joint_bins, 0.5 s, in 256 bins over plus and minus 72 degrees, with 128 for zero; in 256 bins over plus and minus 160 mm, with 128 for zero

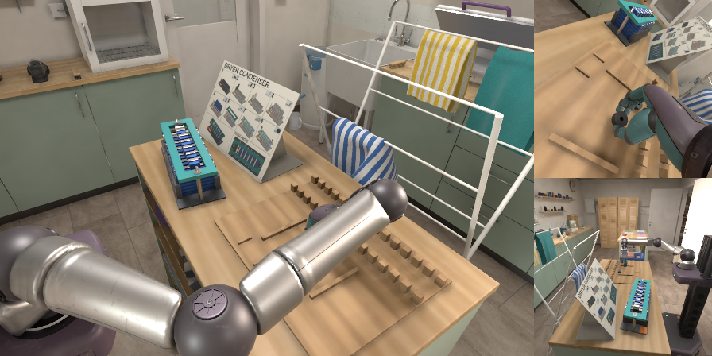R joints 48 84 89 62 -47 88 -85, 603 -62 59, 0 0 -100, -16 99 0, 24, tips 15 26 124, 24 64 125, 6 66 125, -9 40 60, -21 40 54. Torso joints 726. Base. Camera 257 -480 639, 35 72 -59, 90 -44 0

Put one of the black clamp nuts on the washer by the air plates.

119 122 135 145 133 135 128 23 128 128 128 128 128 128 128 128 128 127 128 126 127 130 125 128 128 128 128
